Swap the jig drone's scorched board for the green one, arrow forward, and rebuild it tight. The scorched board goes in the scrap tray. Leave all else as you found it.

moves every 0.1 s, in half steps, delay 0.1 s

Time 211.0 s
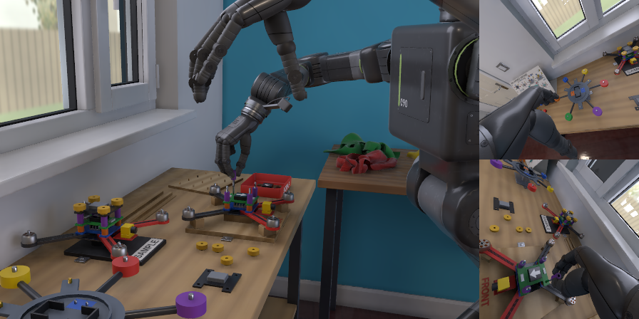C513 R500579546500600500414500450003t516539624i523558625m506556625r490542556l478541551e558520628 L507514397501600500600499509096t515512623i521394624m504394625r487393622l472396602e591505367

hold
hold
R500506500
R500512500
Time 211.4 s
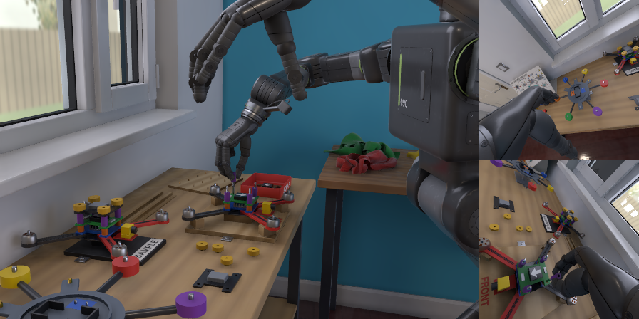C513 R500579546500600500414500450003t516539624i523558625m506556625r490542556l478541551e558520628 L507514397501600500600499509096t515512623i521394624m504394625r487393622l472396602e591505367

R503520501
R503524501
R501528502
R500526500
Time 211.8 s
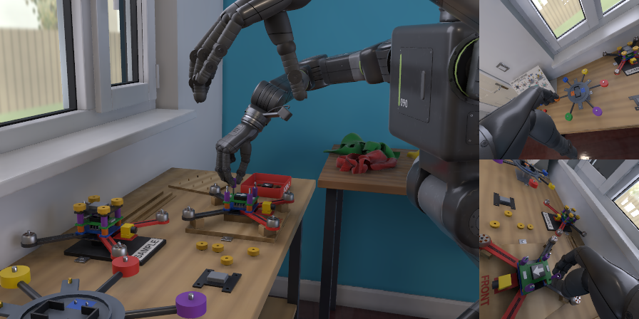C513 R500584546500600500414500450003t516539624i523558625m506556625r490542556l478541551e558522627 L507514397501600500600499509096t515512623i521394624m504394625r487393622l472396602e591505367

R500520500
R500512500
hold
hold
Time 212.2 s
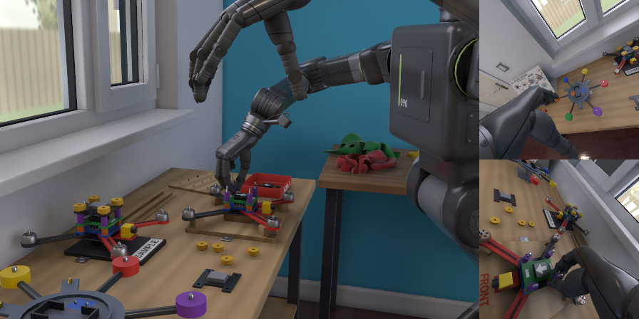C513 R500587546500600500414500450003t516538624i523558625m506556625r490542556l478541551e558524627 L507514397501600500600499509096t515512623i521394624m504394625r487393622l472396602e591505367

hold
R501498502500498500500t499510497i499494498m500495498
R501498502500496500500t500504499i500498499m500498499
R501500502500498500500t500499500i500501500m500501500
R500496500500502500500m500501500
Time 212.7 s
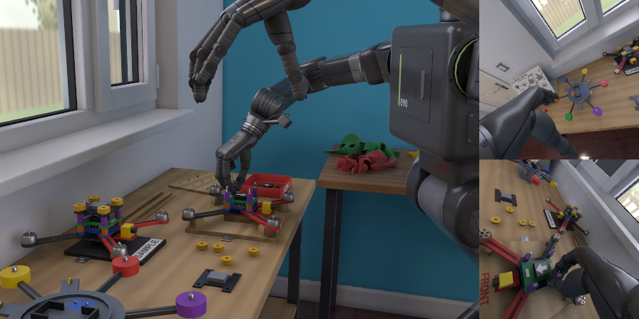C513 R500587546500600500414500448004t515538625i524558625m507556625r490542556l478541551e558523627 L507514397501600500600499509096t515512623i521394624m504394625r487393622l472396602e591505367

R500474500t500499500i500502500m500502500
R500452500t500498500i500502500m500502500
R501446502501500502500t500495500i500505500m500505500r500500501
R503454501t500491500i500508500m500508500r500498503l500499501e499478503
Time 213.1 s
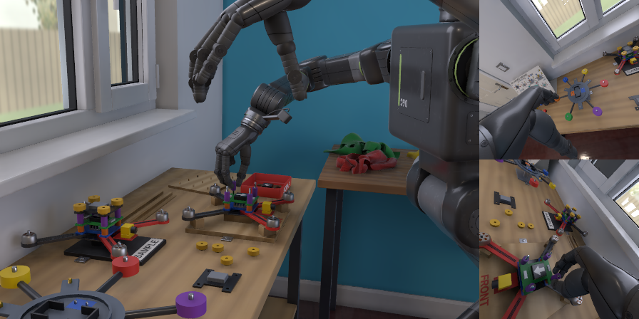C513 R500582546500600500414500449009t515535625i524561625m507559625r490542556l478541551e558521628 L507514397501600500600499509096t515512623i521394624m504394625r487393622l472396602e591505367

R500472500i500505500r500498506l501498505
R500488500r500499504l500499504
Rr500500503l501499506
Rr500500502
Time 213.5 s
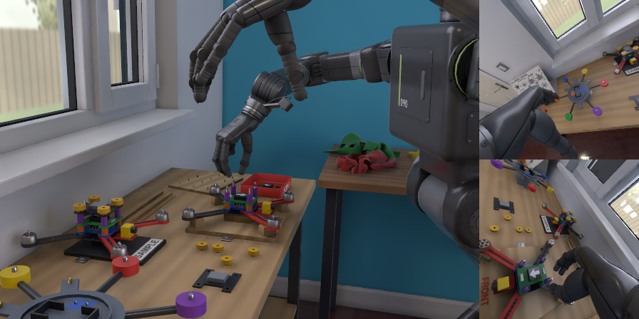C513 R500577546500600500414500449024t515527625i524567625m507566625r490541561l478540555e558519628 L507514397501600500600499509096t515512623i521394624m504394625r487393622l472396602e591505367

Rr500500502l501499504
Rt500499500i500502501m500499499l500500502
Rt499491502i499511503m499492494
Rt499477502i496525502m498481478r500500501
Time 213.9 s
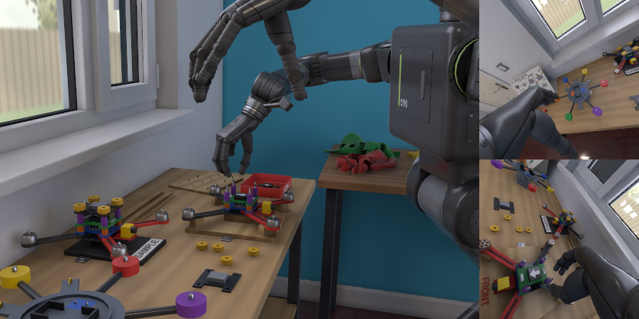C513 R500577546500600500414500449028t515524625i523571627m506564623r490541564l479539559e558519628 L507514397501600500600499509096t515512623i521394624m504394625r487393622l472396602e591505367

Rt500468499i496532498m499480463r500500502
Rt501471496i494526495m502487463
Ri495514496m501496477r500500502
Rm500499490
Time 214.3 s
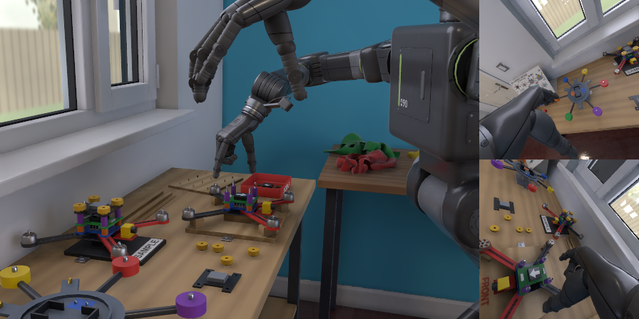C513 R500577546500600500414500449066t515492624i518603624m506543583r490541565l479539560e558519628 L507514397501600500600499509096t515512623i521394624m504394625r487393622l472396602e591505367

Rm500500495
Rm500501496
hold
hold
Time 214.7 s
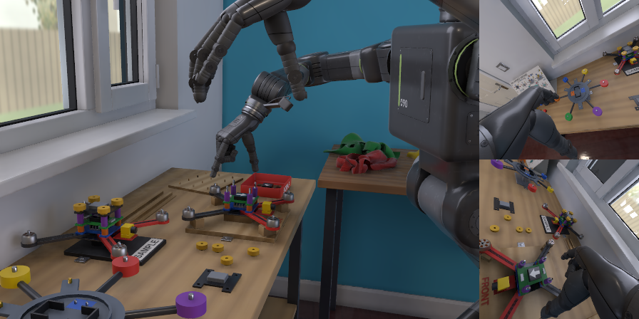C513 R500577546500600500414500449072t515488623i516606623m506544574r490541566l479539560e558519628 L507514397501600500600499509096t515512623i521394624m504394625r487393622l472396602e591505367

R499488489500496500500t500511502i500489502
R498480471500492500500t500516501i500483500
R494480437500484500500t500515498i500484496
R492492405500478500500t500511492i500488488
R490498381500472500500t500512484i500488484
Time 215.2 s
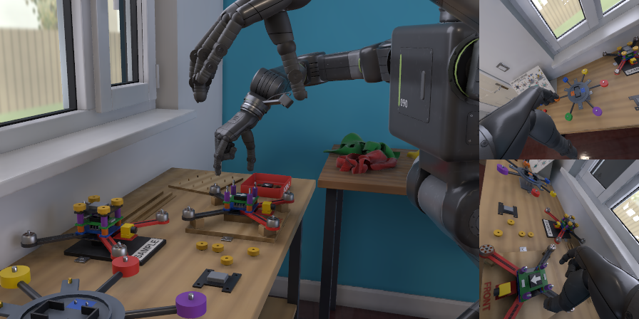C513 R500574540500600500417500445048t515503624i516589623m506544574r490541566l479539560e554520625 L507514397500600500600499509096t515512623i521394624m504394625r487393622l472396602e591505367

R491502370500470500500t501510486i501490489e410514411
R490508365500470500500t501511491i501495495e413512400
R491512363500470500500t500504497i500498499
R493518366500468500500t500503498i500497499
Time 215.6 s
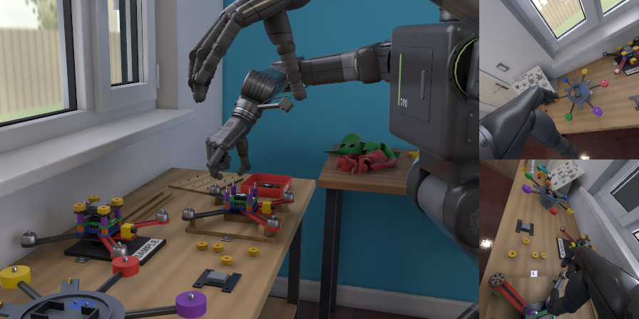C513 R497576512500600501431501428026t517518607i516575608m506544574r490541566l479539560e533524603 L507514397501600500600499509096t515512623i521394624m504394625r487393622l472396602e591505367

R491516367498468501500i500498499
R491518367498468501500t500503499i501496499m500500498r500500498l500500499e451512385
R492518369498470501500t500499500i500499500m500499500r500499500l501500500
R492528376498470501500t500501500i500497500m500500499r500500499l500500499
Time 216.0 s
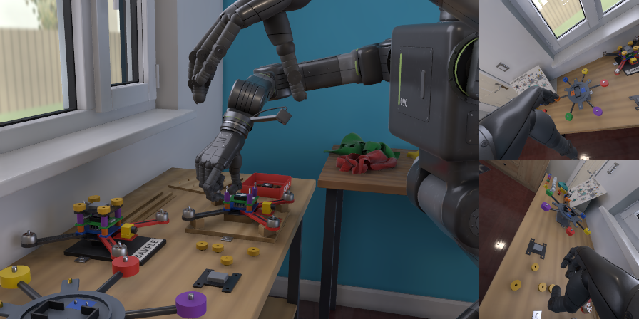C513 R495579485500600501449501414022t516521606i517572607m506544573r490540565l478539559e522526579 L507514396501600500600499509096t515512623i521394624m504394625r487393622l472396602e591505367

R492542385498472501500i500501501m500500501r500500501l500500501
R494558412498474501500t500501500i500499500l500500501
R495568438498478501500i500502500
R497566470498482501500i500501500
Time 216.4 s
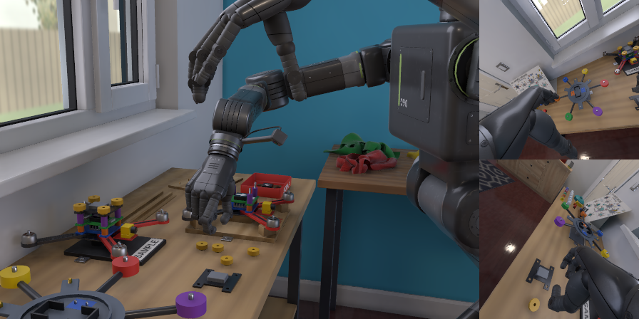C513 R494587464501600501464501407021t516521606i517571608m506544574r490540566l479539560e520531563 L507514396501600500600499509096t515512623i521394624m504394625r487393622l472396602e591505367

R499556487498486501500
R501540497e506516485
R501526502498496501500
R501512502
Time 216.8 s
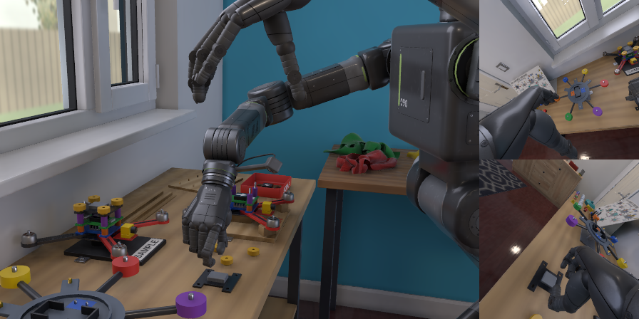C513 R494599460500600500474501403022t516521606i517572608m506544574r490540566l479539560e522537556 L507514397501600500600499509096t515512623i521394624m504394625r487393622l472396602e591505367

hold
R501500502500500500500
hold
hold
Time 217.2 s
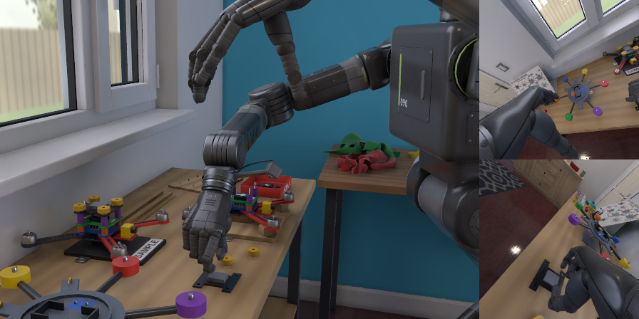C513 R493601460500600500475500403022t516521606i517572608m506544574r490540566l479539560e522537556 L507514397501600500600499509096t515512623i521394624m504394625r487393622l472396602e591505367

hold
R504504502
R505512504500502500500
R505522504
R505526504500502500500
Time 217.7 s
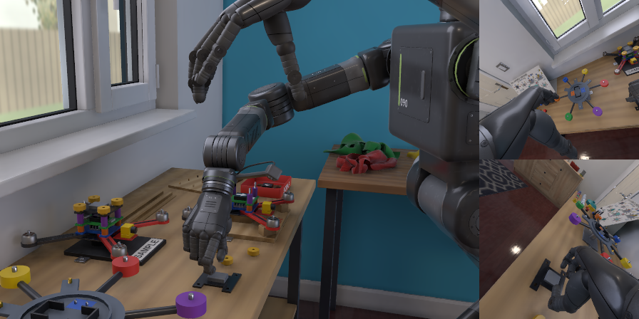C513 R494603460500600500474500403022t516521606i517572608m506544574r490540566l479539560e523539556 L507514396501600500600499509096t515512623i521394624m504394625r487393622l472396602e591505367

R504524502
R501516502
R501508502
hold
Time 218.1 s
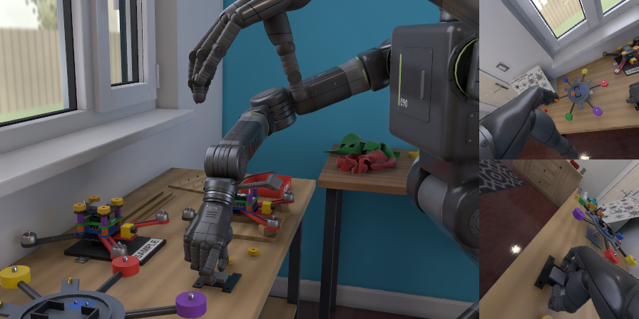C513 R494607460500600500474500404022t516521606i517572608m506544574r490540566l479539560e524541555 L507514396501600500600499509096t515512623i521394624m504394625r487393622l472396602e591505367

hold
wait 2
Rt500502500i500497500
Rt501505500i501495500
hold
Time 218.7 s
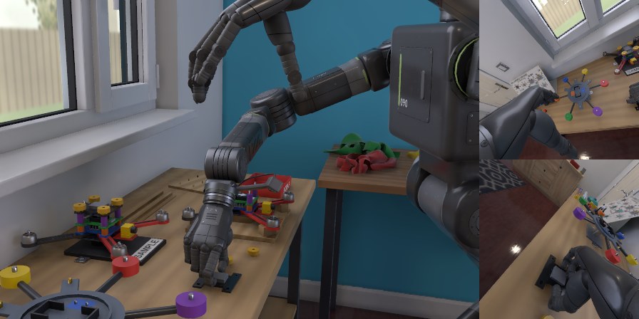C513 R494607460500600500474500404020t516522606i517571608m506544574r490540566l479539560e524541556 L507514397501600500600499509096t515512623i521394624m504394625r487393622l472396602e591505367

Ri500495500
Rt500502500i500495500
Rt500502500i500495500
Rt500498500i500499500
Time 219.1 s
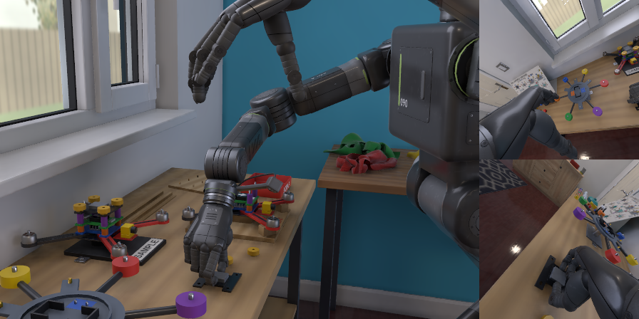C513 R494607460500600500474500404013t517526606i517566608m506544574r490540566l479539560e524541556 L507514397501600500600499509096t515512623i521394624m504394625r487393622l472396602e591505367

Rt500501499i500498498m500500499r500500499l500500499
Rt500505498i501495497m500500497r500500497l501500497
Rt500507498i501494497
Rm500500497r500500497l501500497
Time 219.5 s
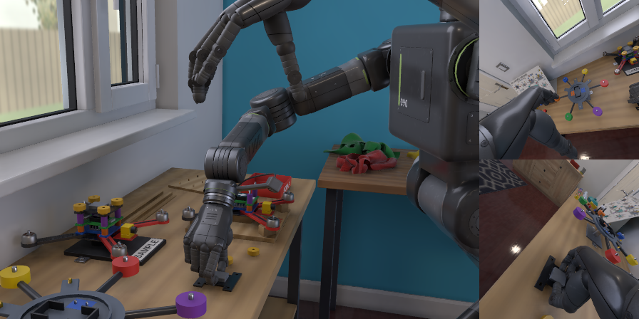C513 R494607460500600500474500404012t517527606i518564607m506544572r490540564l479539558e524541556 L507514397501600500600499509096t515512623i521394624m504394625r487393622l472396602e591505367

Rt501507498i502492497m500500497r500500497l501500497
Rm500500497r500500497
Ri501491497m500500497r500500497l500500498
hold
